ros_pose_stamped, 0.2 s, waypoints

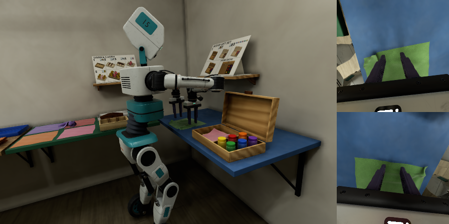R 384 -85 837, 0 5 -100, -100 7 1, 44. L 399 131 841, 0 -5 -100, 100 -7 0, 45. Base. Camera -408 -1080 1234, 49 84 -23, 85 -52 -8
right_pose: {position: {x: 0.3837, y: -0.0850, z: 0.8375}, orientation: {x: -0.681, y: 0.732, z: 0.018, w: 0.015}}
right_gripper: {position: 0.0445}
left_pose: {position: {x: 0.3993, y: 0.1312, z: 0.8413}, orientation: {x: 0.732, y: 0.680, z: -0.018, w: 0.017}}
left_gripper: {position: 0.0451}
base: {forward: 0.0000, left: 0.0000, turn_left: 0.000}

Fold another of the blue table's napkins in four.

right_pose: {position: {x: 0.3837, y: -0.0848, z: 0.8270}, orientation: {x: -0.680, y: 0.732, z: 0.018, w: 0.016}}
left_pose: {position: {x: 0.3990, y: 0.1311, z: 0.8288}, orientation: {x: 0.733, y: 0.680, z: -0.018, w: 0.018}}
